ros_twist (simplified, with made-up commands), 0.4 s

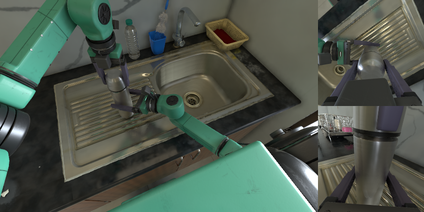R 507 -21 96, 64 72 -25, 75 -66 0, 64. L 495 -32 207, -1 0 -100, 49 87 0, 64. Camera 116 -27 621, 48 -20 -85, -39 -92 0

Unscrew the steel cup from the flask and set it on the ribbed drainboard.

right_twist: {linear: {x: 0.008, y: -0.006, z: 0.005}, angular: {x: 0.02, y: -0.01, z: -0.65}}
right_gripper: {position: 0.054}
left_twist: {linear: {x: -0.002, y: 0.001, z: 0.000}, angular: {x: -0.02, y: 0.00, z: 2.22}}
left_gripper: {position: 0.054}
